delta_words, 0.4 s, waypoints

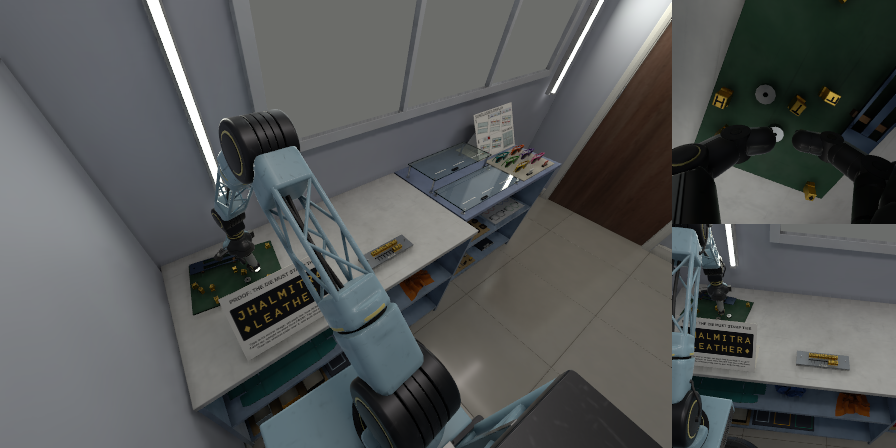R -361 863 668, -1 100 2, -77 -2 63, 15, tips 0 -20 158, 30 125 157, 0 18 160, -30 125 157. Base. Camera 1731, 0 69 72, 100 0 0

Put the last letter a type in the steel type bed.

R left 136 down 4 near 69 ccw 5 tipleft 1 open 1t500500500i500500500m500500500r500500500 B500500500
